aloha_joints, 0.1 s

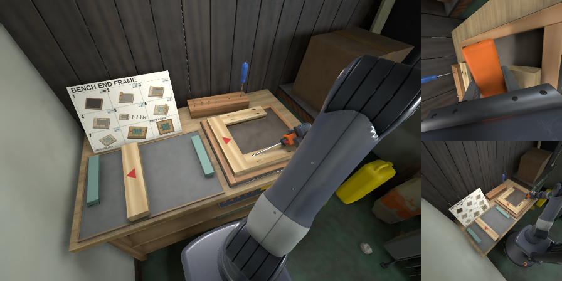R joints 64 37 102 81 34 -48, 391 -401 98, 71 -19 -68, -70 -18 -69, 42. Torso joints 507. Base. Head -20 49. Camera 13 122 680, 62 -23 -75, -35 -94 0
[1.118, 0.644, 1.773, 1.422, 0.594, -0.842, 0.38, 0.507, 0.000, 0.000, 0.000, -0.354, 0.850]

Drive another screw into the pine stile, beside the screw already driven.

[1.106, 0.637, 1.792, 1.425, 0.581, -0.848, 0.29, 0.506, 0.000, 0.000, 0.000, -0.352, 0.848]
